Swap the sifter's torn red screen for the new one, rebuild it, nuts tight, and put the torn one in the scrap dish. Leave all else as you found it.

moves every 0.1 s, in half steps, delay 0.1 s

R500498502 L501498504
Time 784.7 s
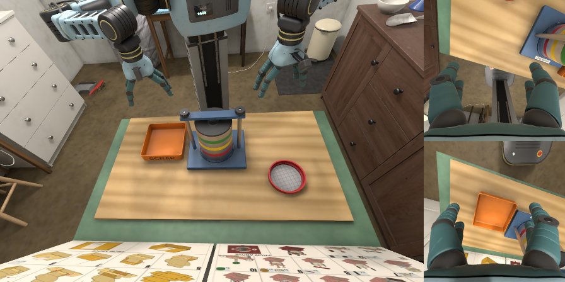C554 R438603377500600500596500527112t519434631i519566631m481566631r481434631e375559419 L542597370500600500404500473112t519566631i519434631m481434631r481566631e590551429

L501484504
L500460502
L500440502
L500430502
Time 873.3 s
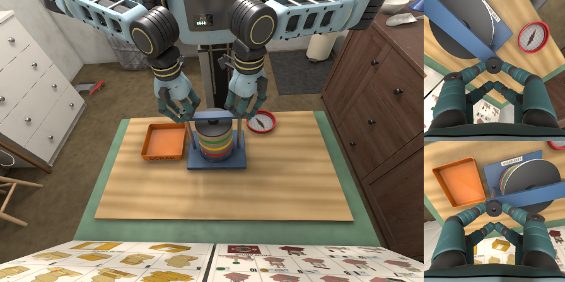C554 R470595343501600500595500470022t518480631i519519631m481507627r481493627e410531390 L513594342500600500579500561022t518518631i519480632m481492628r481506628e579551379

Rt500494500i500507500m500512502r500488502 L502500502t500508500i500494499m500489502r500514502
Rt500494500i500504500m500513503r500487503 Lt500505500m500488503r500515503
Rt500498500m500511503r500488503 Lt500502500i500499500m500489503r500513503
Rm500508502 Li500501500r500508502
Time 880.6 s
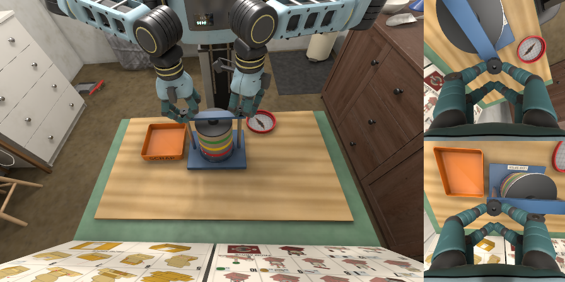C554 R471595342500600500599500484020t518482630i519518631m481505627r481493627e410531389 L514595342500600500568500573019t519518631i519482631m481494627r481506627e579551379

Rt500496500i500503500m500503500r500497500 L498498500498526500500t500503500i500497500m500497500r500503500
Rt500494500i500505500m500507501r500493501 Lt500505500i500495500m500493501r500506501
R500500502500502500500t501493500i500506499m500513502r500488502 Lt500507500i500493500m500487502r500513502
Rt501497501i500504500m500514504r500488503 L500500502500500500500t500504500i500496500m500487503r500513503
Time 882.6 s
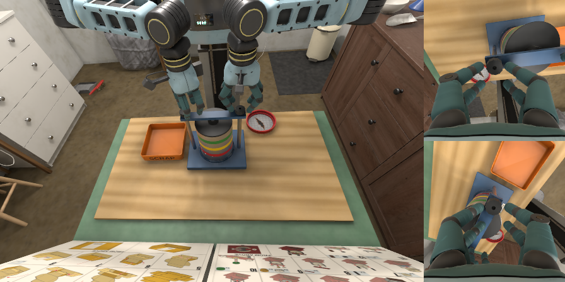C554 R475594350500600500439500579033t519475631i519524631m481525631r481476631e408538388 L510595350500600500400500495033t519524631i519475631m481476631r481524631e579548380

R481500511500358500500 L481498491500356500500
R478500507500358500500 L483500489500358500500
R478498503498358502500 L487498485500358500500
R478498499500358502500e486512505 L491498483500358500500
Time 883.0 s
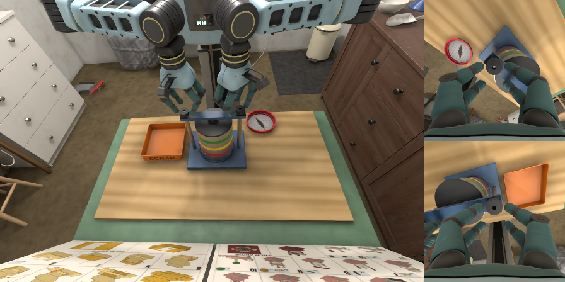C554 R471594351500600500400500504033t519475631i519524631m481525631r481476631e404542389 L507595348500600500440500420033t519524631i519475631m481476631r481524631e576547379

R480498493500356502500e488510505 L495498480500356500500
R481498491500356500500e492510502 L501500480500356500500
R487500487500356500500e496510500 L505500482500358500500
R489498483500358500500 L511498481498358500500
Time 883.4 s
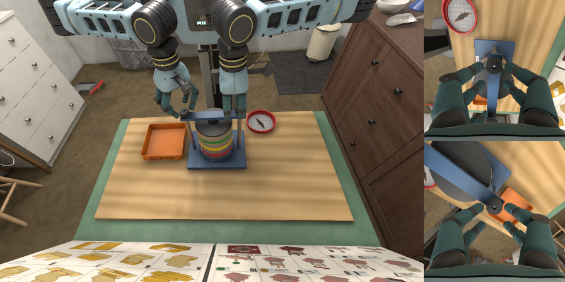C554 R468594350500600500433500426033t519475631i519524631m481525631r481476631e402543390 L506595344500600501524501403033t519524631i519475631m481476631r481524631e574546378

R495498480500358502500 L515498485500358498500e500488502
R499498480498358502500 L519498489500356498500e504486504
R503500482498356502500 L520498493500356500500e508486506
R507500484500366500500t500506500i500493500m500492500r500507500 L520498497500366500500t500493500i500507500m500507500r500495500
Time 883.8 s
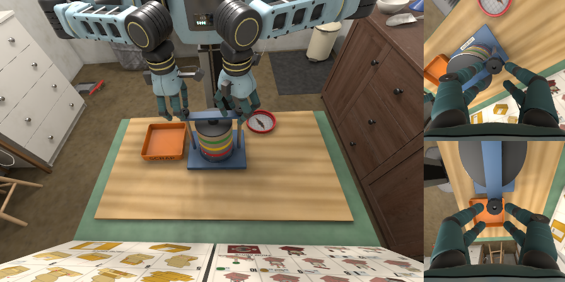C554 R467594346500600499513499401033t519475631i519524631m481525631r481476631e403545389 L508594341500600500590500456033t519524631i519475631m481476631r481524631e575543379

R507498490500402500500i500490500m500489500r500510500 L516500499500402500500t500490500i500511500m500510500
R506498494500442500500t500506500i500496500m500495500r500505500 L510500501500442500500t500495500m500505500r500495500
R502498500500474500500t500506500i500501500m500495500r500505500 Lt500501500i500502500m500505500r500495500
Rt500504498i500494498m500495498r500504498 L500498504500492500500i500500499m500503500r500495500
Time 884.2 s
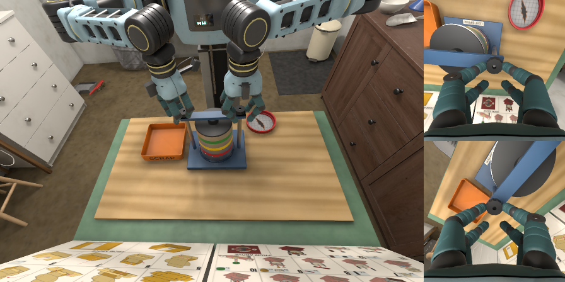C554 R468594344500600500564500423024t519481632i519520631m481517631r481483631e405546388 L511594341500600500600500510022t519519631i519481632m481483631r481520631e577542380

Rt500509496i500483494m500486494r500513495 L500500502t500498500i500504499m500501500r500499500
Rt500510496i500478492m500484493r500515494 Lt500491497i500513495m500509496r500491496
Rt500508497i500482494m500490496r500510496 Lt500485495i500522492m500517492r500483492
R500498502t500510496i500481493m500494497r500507497 Lt500482493i500526489m500521490r500479490
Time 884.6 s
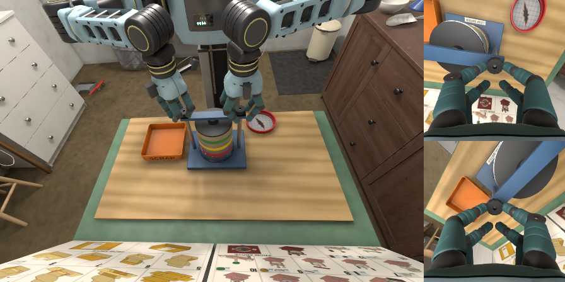C554 R468594344500600500565500424021t519483631i519519631m481506627r481493627e405546388 L511595340500600501599500512021t519519631i519482631m481488629r481513630e577542380

Rt500512495i500478491m500492496r500509496
R498498506500530500500t500514494i500476489m500489494r500511494 L496498504498530500500m500511494
R495498514500578500500t500509497i500483493m500496498r500504498 L488498505500578500500
R493498520500618500500t500506498i500488496m500500501r500499500 L482498507500618500500i500526488
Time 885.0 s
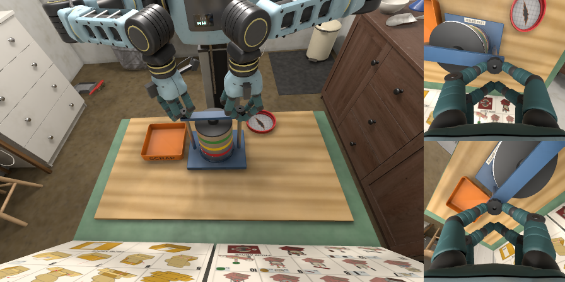C554 R468594344500600500558500418020t519483630i519519631m481505627r481494627e404546388 L510595341500600500600500502019t519518631i519482631m481495626r481506627e576543379

R495498524500636500500i500487496m500499500r500501500e489488509 L481498511500636500500
R500498526500642500500t500508497i500484494m500496498r500504498e492488506 L483498515500642500500
R504498526500642500500t500510497i500482493m500494497r500507497e494484506 L485498519500642500500
R509498523500644498500t500512496i500479492m500492496r500509496 L489498521500644500500
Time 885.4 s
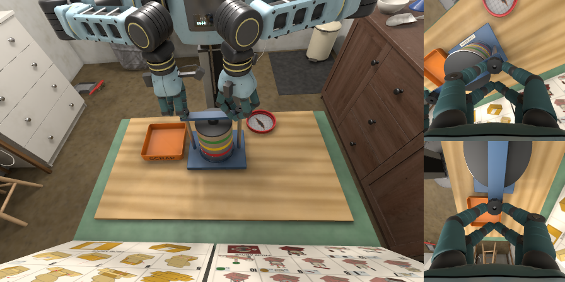C554 R467594348500600500480500402021t519483630i519519631m481506627r481493627e402544389 L507595342500600501570500428019t519518631i519482631m481495626r481506627e574544378

R513498521500644498500t500513495i500477490m500490495r500510495 L493498524500644502500
R517498519500644498500t500515495i500475489m500488494r500512494 L499498524500644502500
R519498515500642500500 L503498524500642500500
R521498511500642500500t500514494 L509498523498642500500
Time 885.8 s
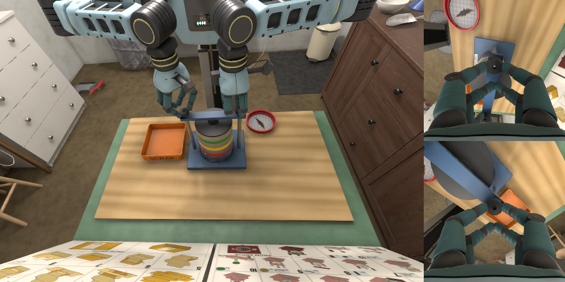C554 R469594351500600499412500453020t519483631i519518631m481505627r481494627e403542389 L505595346500600501489501401019t519518631i519482631m481495626r481506627e575546378

R522498507500644500500t500515494e520484493 L513498521498642500500
R522498501500644498500e522482493 L517498517500644500500
R522498497500644498500e522482493 L519498515500644500500
R519498491500642498500 L523498509500644500500
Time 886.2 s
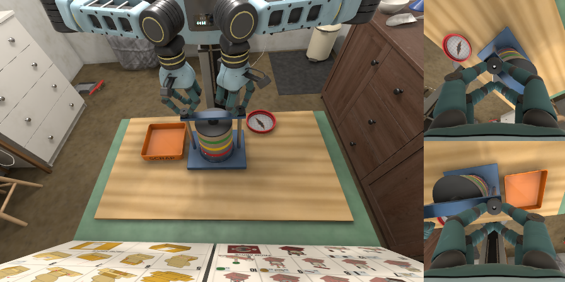C554 R473594351500600499407500537020t519482631i519518631m481505627r481494627e406539388 L508595349500600500417500444019t519518631i519482631m481495626r481506627e578548379

R515498489500644498500 L522498505500642500500
R513498485500644500500 L522498499500642500500
R509498483500644500500 L522498495500642502500
R503498482500644500500e518484497 L519498491500644502500
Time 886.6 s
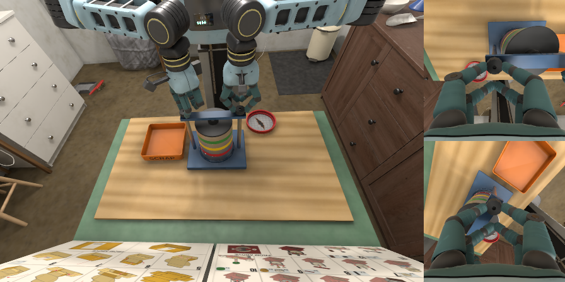C554 R476594348500600500469500595020t519482631i519517631m481505627r481494627e410537387 L511595350500600500404500528019t519518631i519482631m481495626r481506627e581549380

R499498480500644498500e514484499 L517498487500644500500
R493498482500644498500e510484501 L513498483498644500500
R489498485500642498500 L509498481500642500500
R485498487500642500500 L505498480500642502500
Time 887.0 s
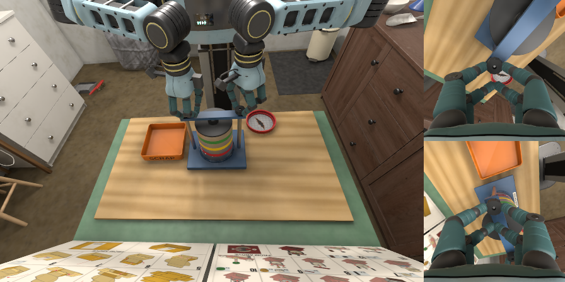C554 R475594344500600500553500585020t519482631i519517631m481505627r481494627e411535388 L514595347500600500460500592019t519518631i519482631m481495626r481506627e582551380

R481498491500644500500 L499498478500644500500e490498497
R480498495500644500500 L495498480500644500500
R478498499500644500500t500515494i500478490m500489494r500511494 L489498483500644500500t500484494i500524489m500510495r500489495
R482498503500618500500t500507497i500489496m500495497r500505497 L489498487500618500500t500492498i500512496m500505498r500495498
